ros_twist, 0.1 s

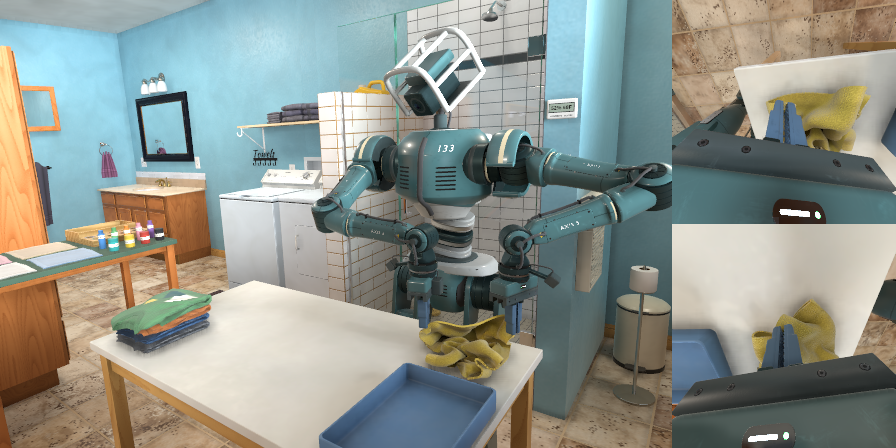R 358 114 918, 0 1 -100, -98 -22 0, 3. L 277 299 916, 0 0 -100, 95 -33 0, 4. Base. Camera 1281 612 1382, -76 -62 -20, -62 78 -5

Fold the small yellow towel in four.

right_twist: {linear: {x: -0.002, y: -0.006, z: 0.029}, angular: {x: 0.00, y: -0.01, z: -0.04}}
right_gripper: {position: 0.006}
left_twist: {linear: {x: -0.002, y: 0.001, z: 0.030}, angular: {x: -0.01, y: -0.01, z: 0.07}}
left_gripper: {position: 0.006}
cmd_vel: {linear: {x: 0.000, y: 0.000}, angular: {z: 0.00}}
